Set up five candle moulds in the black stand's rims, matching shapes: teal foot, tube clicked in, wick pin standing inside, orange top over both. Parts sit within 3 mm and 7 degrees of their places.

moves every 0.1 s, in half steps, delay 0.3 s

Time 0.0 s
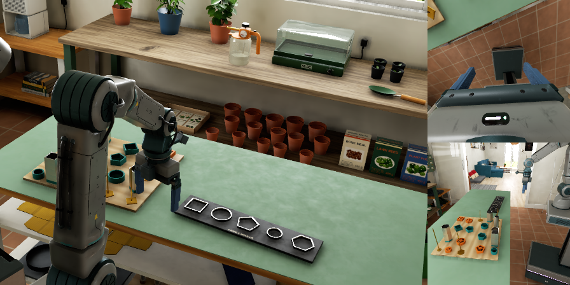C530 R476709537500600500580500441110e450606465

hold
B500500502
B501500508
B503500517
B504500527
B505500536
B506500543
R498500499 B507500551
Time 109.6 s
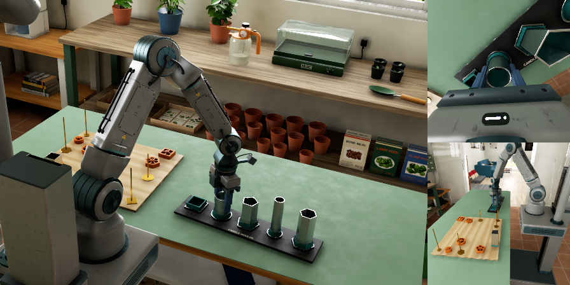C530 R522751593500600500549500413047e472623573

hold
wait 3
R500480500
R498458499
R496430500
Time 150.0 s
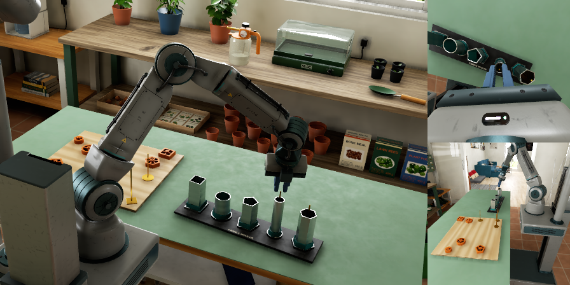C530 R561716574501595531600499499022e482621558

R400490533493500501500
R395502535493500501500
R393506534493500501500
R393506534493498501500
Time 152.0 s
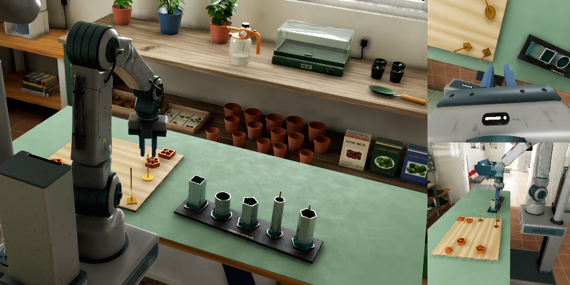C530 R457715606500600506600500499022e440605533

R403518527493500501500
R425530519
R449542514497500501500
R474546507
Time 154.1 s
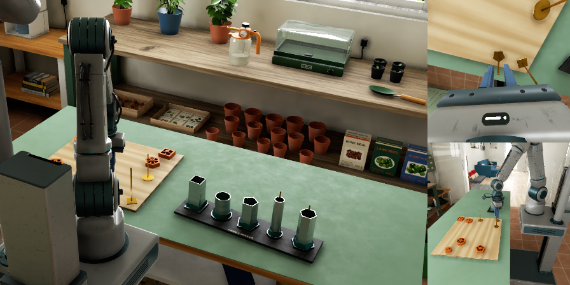C530 R429738614499600500600501500005e433610559

hold
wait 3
R502482501
R503460499
R505430498
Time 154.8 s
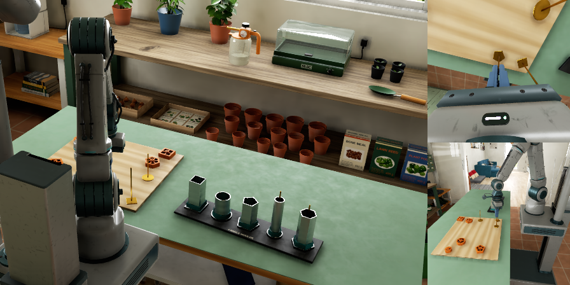C530 R429738614499600500600501500003e433610559

R510412497
R523400496
R536398491497498501500
R554402485497496501500
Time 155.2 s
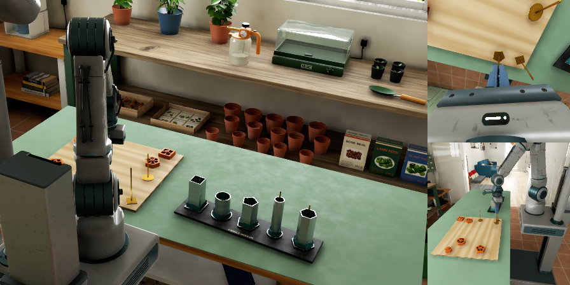C530 R430725613499600501600501500003e435607548

R565412483500496500500
R580426478501496498500
R591440477500496500500
R599454473498496499500
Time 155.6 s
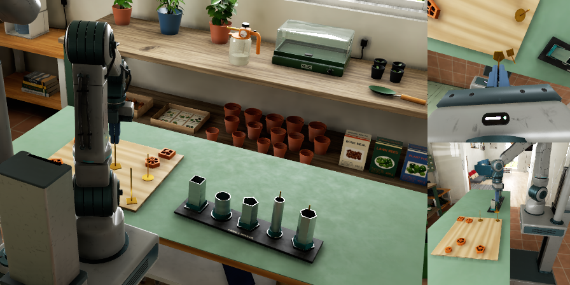C530 R440705611499600500600501502003e438605533

R604466473498496499500
R606476472501494498500
R607484470500494500500
R610492469500496500500
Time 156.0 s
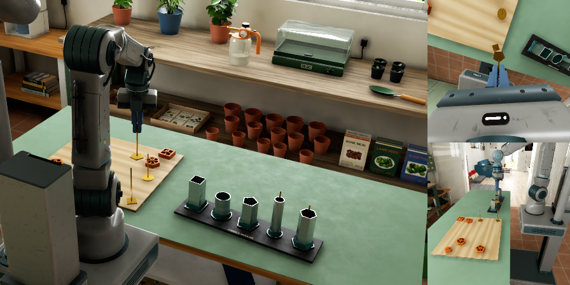C530 R459695605499600500600501505003e440605526

R609496471498496499500
R609502471499494497500
R609504471501494498500
R610506469501496498500
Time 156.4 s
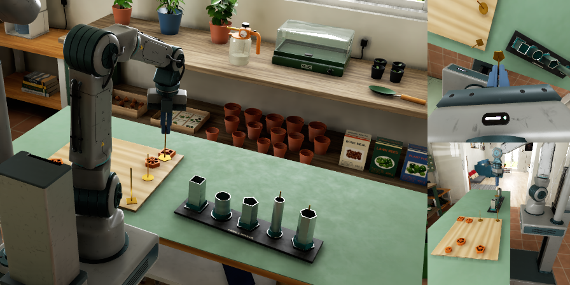C530 R482693599498600500600502508003e441605527

R612504470501496498500
R611504472498494499500
R609506471498494499500
R609510471501494498500
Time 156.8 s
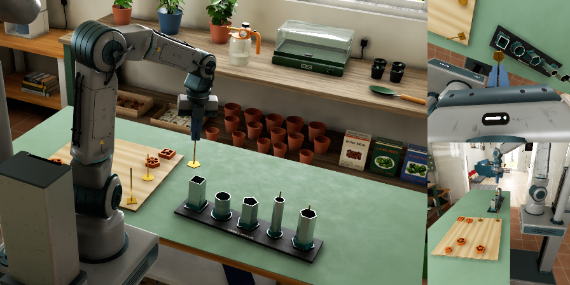C530 R504694593499600500599501512003e445605536

R608514468501496498500e544520567
R603526470501496498500
R591542477500496500500
R570558481
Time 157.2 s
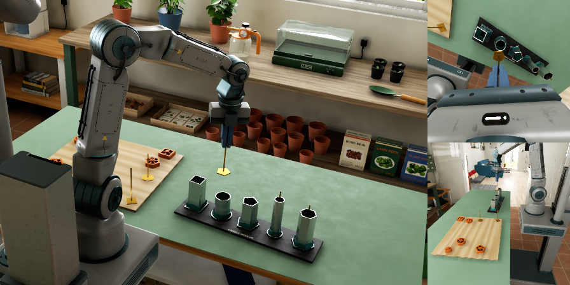C530 R526695587499600500599501516003e453608549

R547566485501498498500
R520558493
R505542498
R500522500
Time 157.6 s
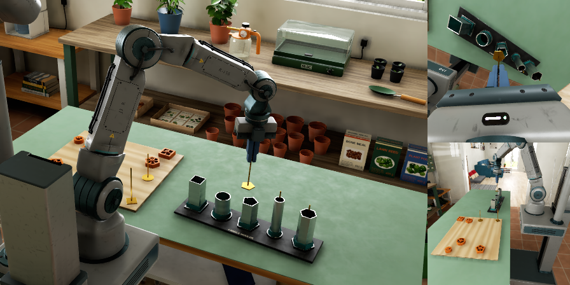C530 R542706583499600500598501518003e464614560

hold
hold
hold
R500502500
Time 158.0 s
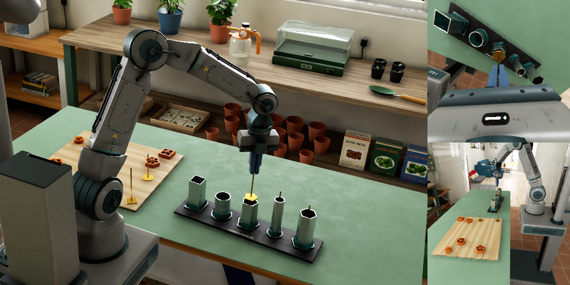C530 R542712583500600500598500519003e466615562

R498506499
R498510499
R497510501
R500510500
R500510500
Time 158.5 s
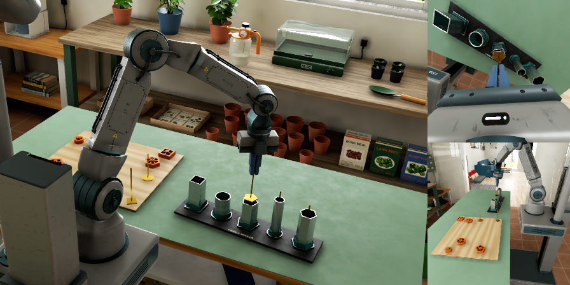C530 R542713583500600500598500519003e466616562

R500510500
R500510500
R500508500
hold
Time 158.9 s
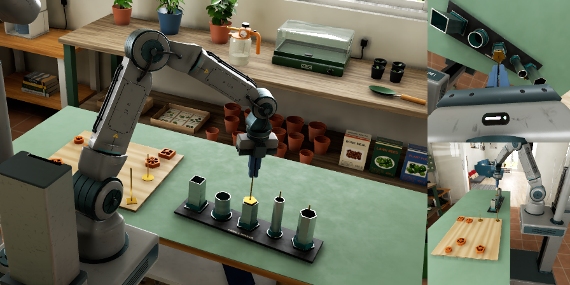C530 R542715583500600500598500519003e467616563

hold
hold
R500522500
R501546498498502499500
R501564498
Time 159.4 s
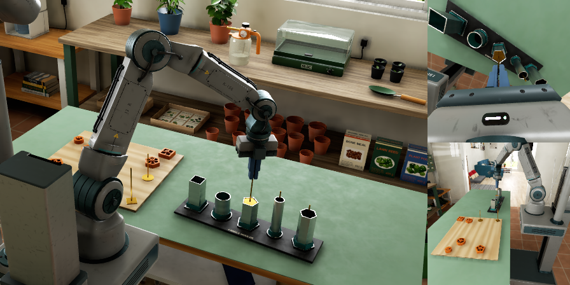C530 R542717583500600500598500519003e467616563

R500568500e521522528
R498564499e522522526
R500556500e521518522
R501536498e514512512
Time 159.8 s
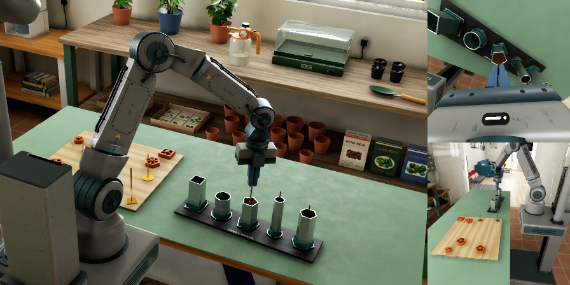C530 R542726583500600499598500518003e471620568

R501520498
R500508500
R500502500
hold
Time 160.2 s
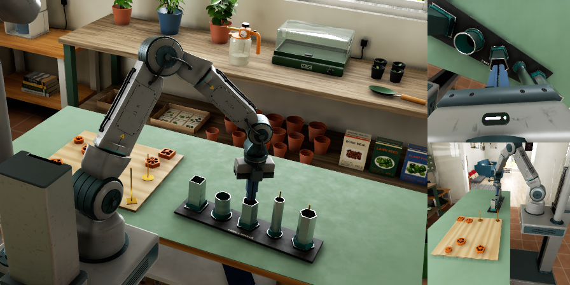C530 R542736582500600500598500518003e475623571

hold
R500502500500500500511
hold
R500500500
hold
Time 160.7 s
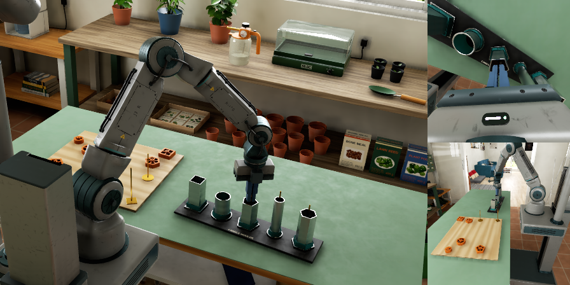C530 R542737582500600500598500518003e475623571

hold
hold
R500480500
R497458501
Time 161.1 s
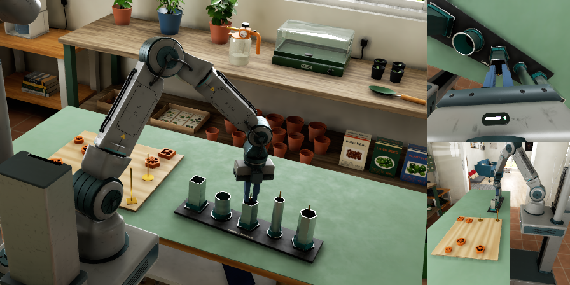C530 R542737582500600500598500518014e475623571

R491438505
R482432512500500500508
R460438529500502500500
R437454544500504500500
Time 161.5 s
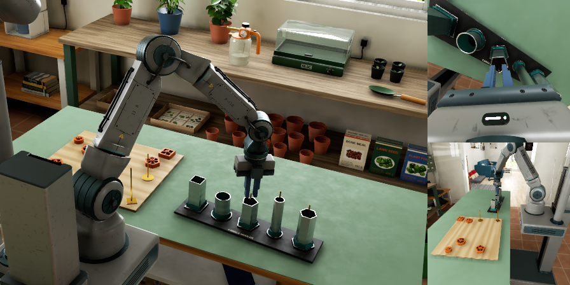C530 R542729583500600500598500518014e471620568

R416474559500506500500
R406490566500506500500
R401500568500506500500e446486495
R401502568500506500500e451490499
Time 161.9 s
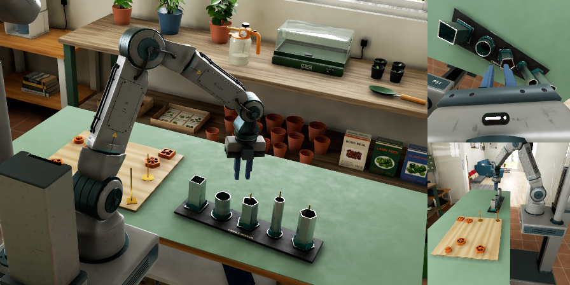C530 R530720591501600500599499515022e460614564

R401502568499506502500e455492499
R401504568501506503500e461494499
R404504567502506501500
R404502567500506500500
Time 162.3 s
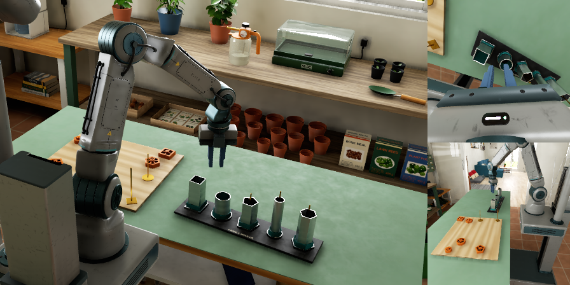C530 R510720605501600500599499511022e450612563

R403502569500506500500
R400504570500506500500
R401504568502506501500
R401504568501506503500
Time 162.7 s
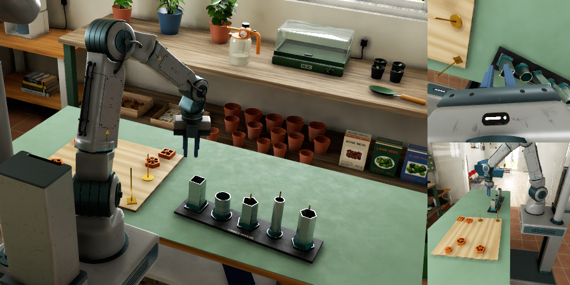C530 R490720618501600500600499506022e443611564

R404506567499506502500
R409512565500504500500e460516534
R428526551500504500500e464520535
R450540534e475520535
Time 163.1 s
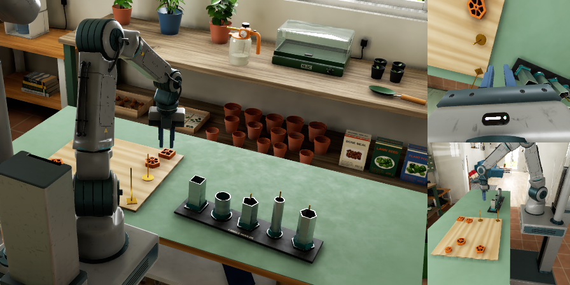C530 R470721632500600500600500502022e436613568

R475544518502502501500e489518532
R493540508
R500524500
hold
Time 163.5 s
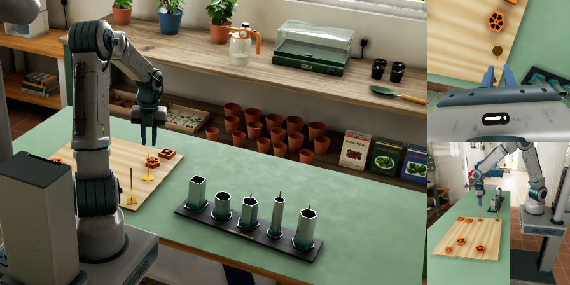C530 R458728640500600500600500500022e430617575

hold
hold
R502516501
R502532501
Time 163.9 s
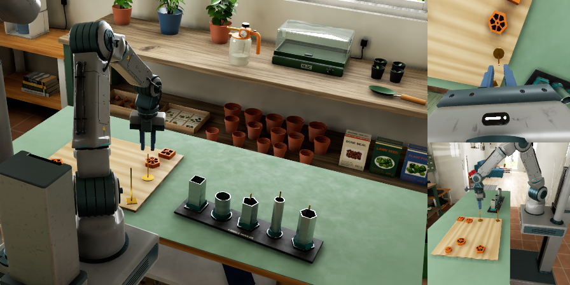C530 R458731640500600500600500500022e430618577

R500542500
R500540500502500501500
R500534500
R500524500
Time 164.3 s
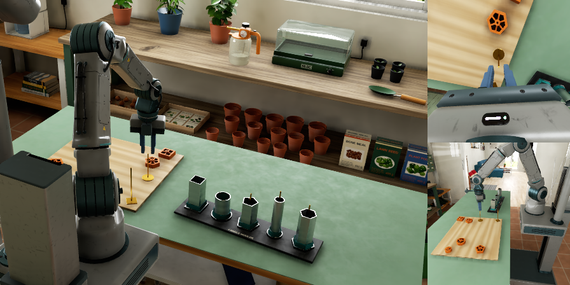C530 R458736641500600500600500500022e430620580

R500514500
R501506498500500500478
hold
R500498500
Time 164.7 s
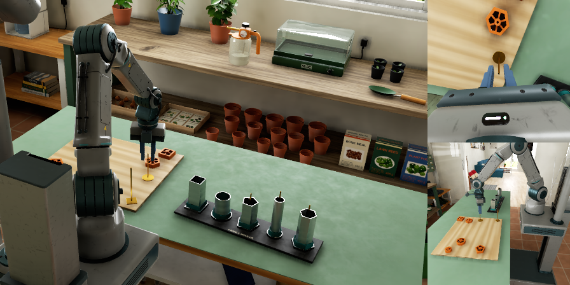C530 R458742641500600501600500500022e431622583

hold
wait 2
R502482501
R503462499
R512436492
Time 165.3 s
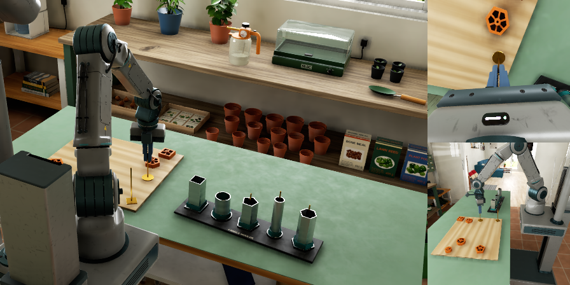C530 R458742640500600501600500500003e431622583

R522420483
R540416471
R556424458
R571438447
